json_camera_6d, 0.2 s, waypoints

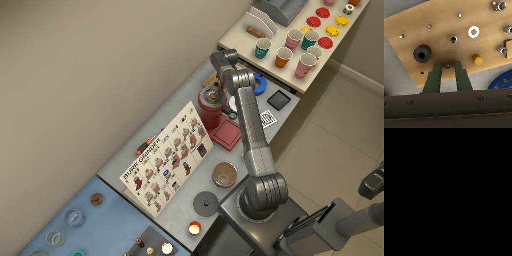R 185 -254 1743, -3 48 88, 79 -53 32, 22. Base. Camera 1450, 3 -47 -88
{"arm": {"position": [0.185, -0.254, 1.743], "rotation": [-0.615, -0.703, 0.357, 0.788, -0.529, 0.315], "gripper": 0.022}, "base": [0.000, 0.000, 0.000]}

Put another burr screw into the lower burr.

{"arm": {"position": [0.185, -0.253, 1.743], "rotation": [-0.609, -0.706, 0.361, 0.792, -0.524, 0.313], "gripper": 0.015}, "base": [0.000, 0.000, 0.000]}
